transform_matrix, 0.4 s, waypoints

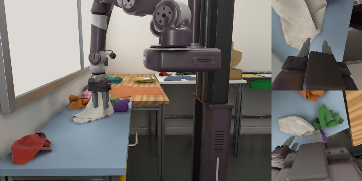R 376 -218 958, -1 0 -100, -34 -94 1, 2. L 351 -36 865, -2 -4 -100, -93 36 1, 44. Base. Camera 183 993 1136, 0 -98 -19, -100 0 -1
right matrix: 0.939 -0.345 -0.011 0.376 -0.345 -0.939 -0.001 -0.218 -0.010 0.005 -1.000 0.958; gripper: 0.002
left matrix: -0.363 -0.932 -0.024 0.351 -0.931 0.364 -0.043 -0.036 0.048 0.007 -0.999 0.865; gripper: 0.044
base: 0.000 0.000 0.000

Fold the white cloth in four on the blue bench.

right matrix: 0.939 -0.345 -0.011 0.375 -0.345 -0.939 -0.001 -0.218 -0.010 0.005 -1.000 0.958; gripper: 0.003
left matrix: -0.239 -0.971 -0.022 0.366 -0.969 0.239 -0.057 -0.054 0.061 0.007 -0.998 0.838; gripper: 0.032
